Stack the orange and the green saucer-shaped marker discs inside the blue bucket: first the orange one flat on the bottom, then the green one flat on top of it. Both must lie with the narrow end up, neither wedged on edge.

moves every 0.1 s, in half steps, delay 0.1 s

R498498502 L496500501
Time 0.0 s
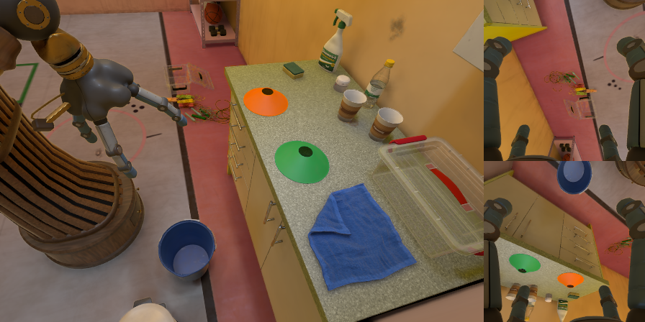C551 R446606356523595519489483598196t500390679i609500679m500609679r391500679e360584278 L387595576520598499428514432195t500610679i610500679m500390679r390500679e398529477

R503498508498498498500t500506500i494500500m500494500r506500500
R513498522497492494500t500512500i489500500m500489500r511500500
R529496540495486489500i489500500m500489500r511500500
R543496556494480485500t500509500i489500500m500489500r511500500
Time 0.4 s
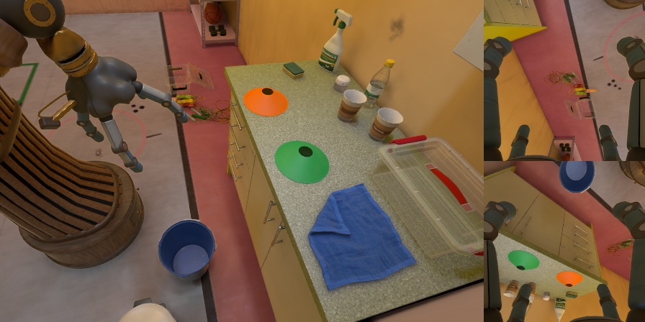C551 R449606360526595519483485597179t500401679i599500679m500599679r401500679e365584280 L386595576519598499428514432195t500610679i610500679m500390679r390500679e398529477

R553496569492476483500t500506500i489500500m500489500r511500500
R561496576490474481500t500505500i489500500m500489500r511500500e576484532
R562494581488472480500t500505500i489500500m500489500r511500500e578482534
R562494581488472480500t500507500i489500500m500489500r511500500e581482543
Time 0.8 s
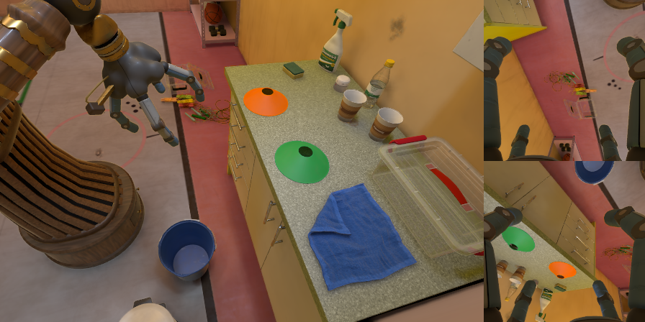C551 R463606376534592518462496592159t500408679i587500679m500587679r413500679e382580287 L387595576519598499428514432195t500610679i610500679m500390679r390500679e398529477

R562496583488472482500t500508500i489500500m500489500r511500500e579482545
R562496583486472482500t500508500i489500500m500489500r511500500e578476549 L498498502
R562496583486472482500t500508500i489500500m500489500r511500500
R562496583486472484500t500509500i491500500m500491500r509500500
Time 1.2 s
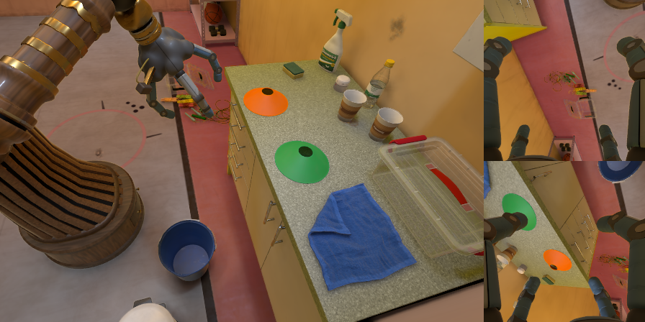C551 R478606394541589517443511582137t500418679i574500679m500574679r426500679e399575297 L387595576519598499428514432195t500610679i610500679m500390679r390500679e398529477

R562498583484472486500t500509500i495500500m500495500r505500500
R560500584484472486500t500509500i497500500m500497500r503500500
R560500584483472488500t500509500e566474569 L496500501
R560500584483472490500t500501500i492500499m500492499r508500499e563468573
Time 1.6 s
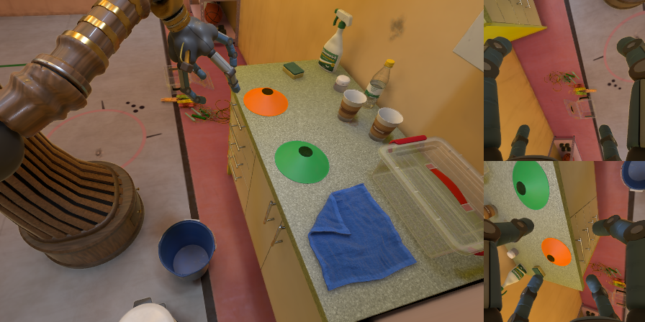C551 R492606412545588515429526565121t500429679i569500679m500569679r431500679e414569312 L387595576519598499428514432195t500610679i610500679m500390679r390500679e398529476

R560500584483472490500t500509499i481500497m500481497r519500497
R560504584483470490500t500503499i497500499m500497499r503500499
R560504584483470492500t500502500i506500501m500506501r494500501
R560506584483472494500
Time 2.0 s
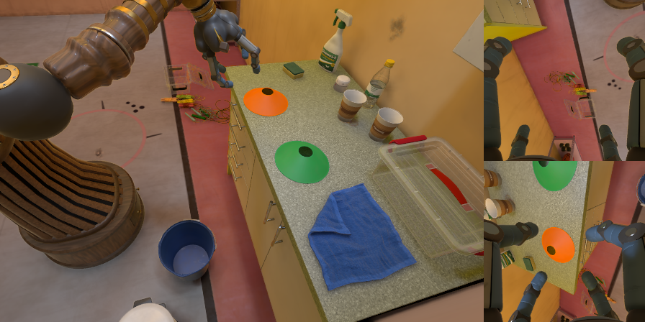C551 R506607431547587514418537543108t500434678i561500678m500561678r439500678e427563329 L387595576519598499428514432195t500610679i610500679m500390679r390500679e398529476

R557506586482472496500e546476597
R557506586482470496500i502500500m500502500r498500500
R557508586482470498500
R557510586482470498500
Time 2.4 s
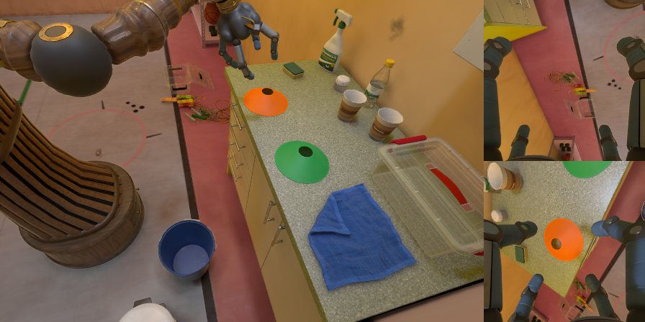C551 R520610449545589512411542518116t500432679i568500679m500567679r433500679e436559351 L387595576519598499428514432195t500610679i610500679m500390679r390500679e398529476

R556512584484470500500
R556514584484470502500e520494628
R552514579484470502500e513492629 Le502500502
R547514573486472502500
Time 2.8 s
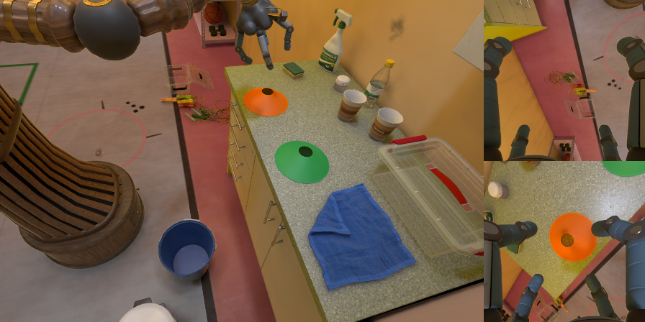C551 R533614468540591510409540491116t500432679i568500679m500567679r432500679e441556378 L387595576519598499428514432195t500610679i610500679m500390679r390500679e398528476

R535512557490478501500
R523506537494486499500
R512502518496492499500
hold
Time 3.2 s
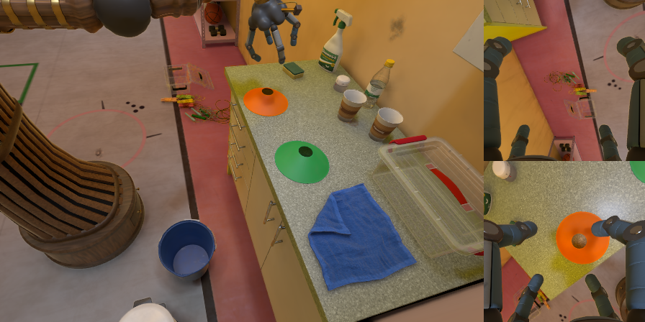C551 R539616477536593509410537477116t500432679i568500679m500567679r432500679e440557395 L387595576519598499428514432195t500610679i610500679m500390679r390500679e398529476

hold
hold
hold
hold
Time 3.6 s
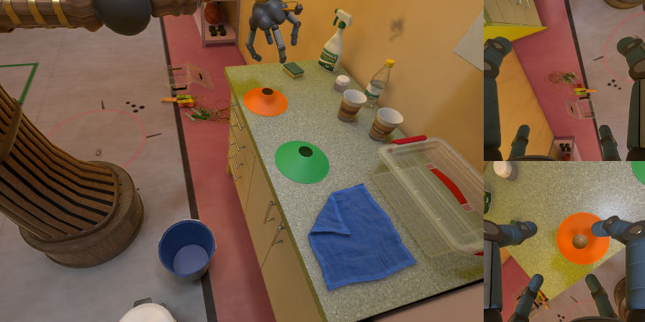C551 R539616477537593509410538477116t500432679i568500679m500567679r432500679e440557395 L387595576519598499428514432195t500610679i610500679m500390679r390500679e398529476

hold
R494496499
hold
hold
hold
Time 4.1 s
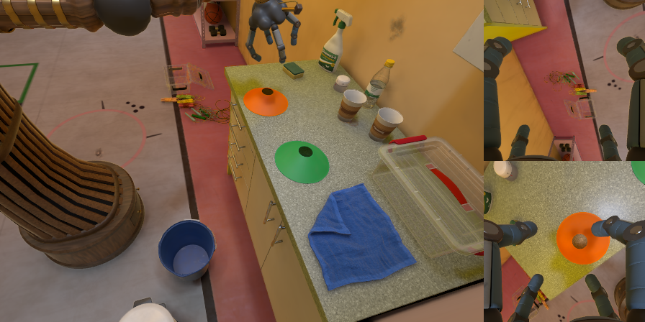C551 R539616477537592509410538477116t500432679i568500679m500567679r432500679e440557394 L387595576519598499428514432195t500610679i610500679m500390679r390500679e398529476

Rt500516500i490500500m500490500r510500500
Rt500507504m500495502
Rt500507504m500495502
Rt500507503m500495502
Rt500509503m500494502
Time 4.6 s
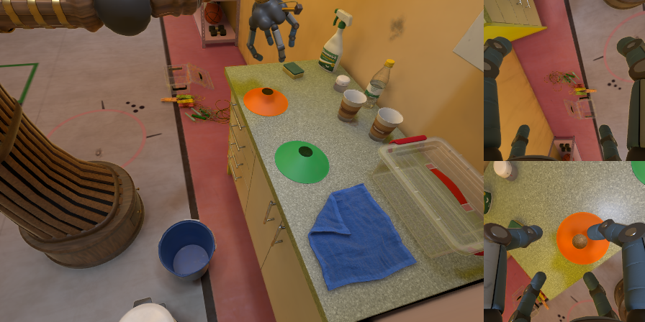C551 R539616477537593509410538477102t500441683i559500679m500562681r441500679e440557394 L387595576519598499428514432195t500610679i610500679m500390679r390500679e398529476

Rt500511502
Rt500513500m500494502
Rt500516498m500494502
Rt500517497m500494502
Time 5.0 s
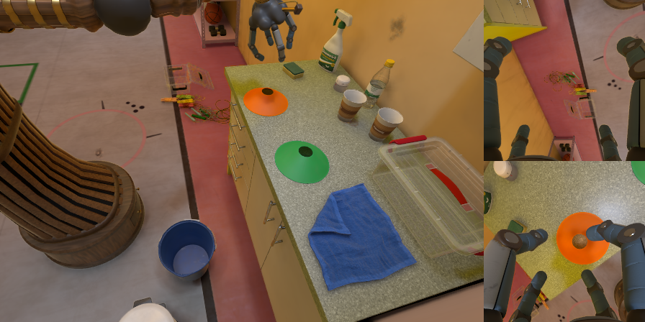C551 R539616477537593509410538477080t500456684i558500679m500555683r442500679e440557394 L387595576519598499428514432195t500610679i610500679m500390679r390500679e398529476

Rt500516497m500494502
Rt500516496m500494501
Rm500493500
Rm500491500
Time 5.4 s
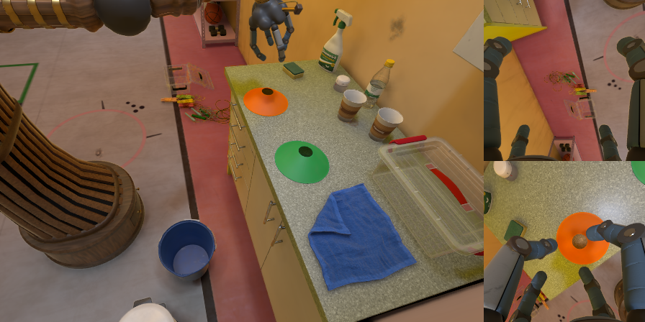C551 R539616477537593509410538477053t500476680i558500679m500549685r442500679e440557394 L387595576519598499428514432195t500610679i610500679m500390679r390500679e398529476

R496506499m500491499e498508516 L496506499e502514502
R496518499m500491499e498522516 L496518499e502528502
R498530500m500490498e498538516 L498532500e502540502
R498542500m500490498e498546516 L500544500e502546502
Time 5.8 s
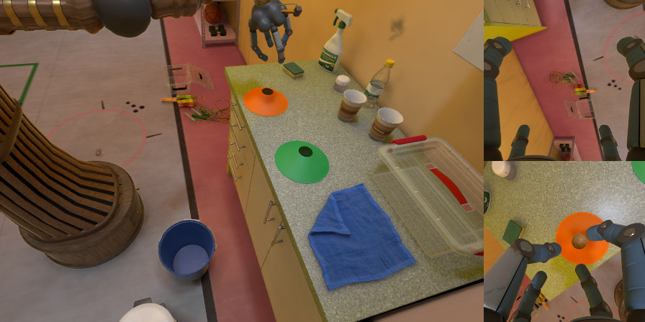C551 R538619477537593509410538477039t500480679i558500679m500539684r442500679e440561395 L386598576519598499428514432195t500610679i610500679m500390679r390500679e398533476

R496550499m500490498e498550514 L498550500e504550502
R496540499m500490498e498544514 L496542499e502544502
R496532499m500490498e498540514 L496534499e500542502
R496536499m500490497e498544514 L496538499e502546500
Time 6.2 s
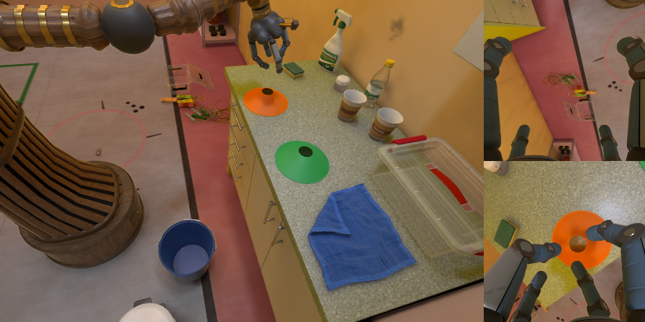C551 R539629477537593509410538477028t500480679i558500679m500527682r442500679e440570394 L387608576519598499428514432195t500610679i610500679m500390679r390500679e398542476

R496536499m500492497e498542514 L498538500e502544500
R498536500e498540516 L498536500e502542502
R498536500e498542514 L498536500e502542502
R496532499e498540514 L498532500e500538502
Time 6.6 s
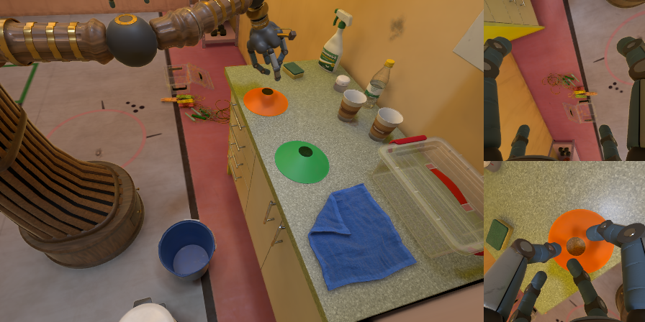C551 R539638477537593509410538477019t500480679i558500679m500518679r442500679e440578395 L387617576519598499428514432195t500610679i610500679m500390679r390500679e398551476

R496532499e498540514 L498534500e500540502
R496536499e498544514 L496538499e502544502
R496534499e498542514 L496536499e502542502
R498526500e498536514 L498526500e500536502
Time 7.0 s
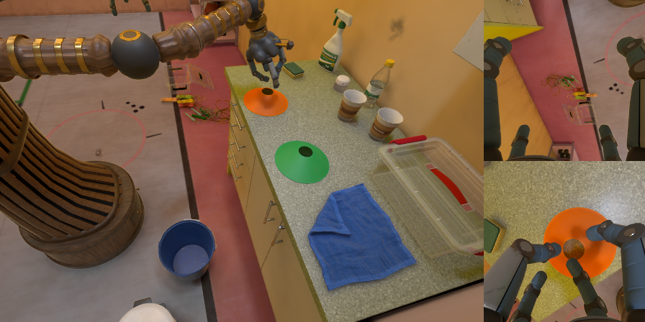C551 R538646477537593509410538477019t500480679i558500679m500518679r442500679e440587395 L387625576519598499428514432195t500610679i610500679m500390679r390500679e398559476

R498514500e498524514 L498514500e500526502
R496502499 Le500514502
hold
hold
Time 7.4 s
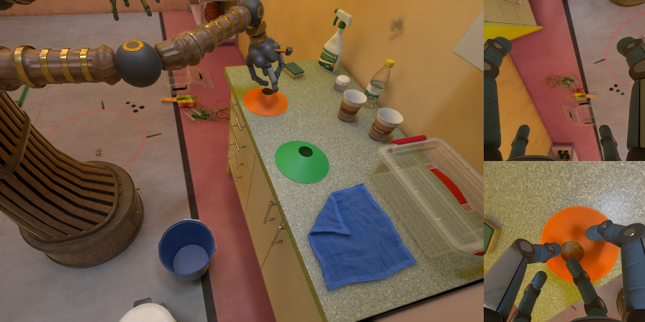C551 R539649477537592509410538477019t500480679i558500679m500518679r442500679e440589395 L387628576520598499428514432195t500610679i610500679m500390679r390500679e398562476

hold
hold
R506508503499500504500
R516518504499500508500
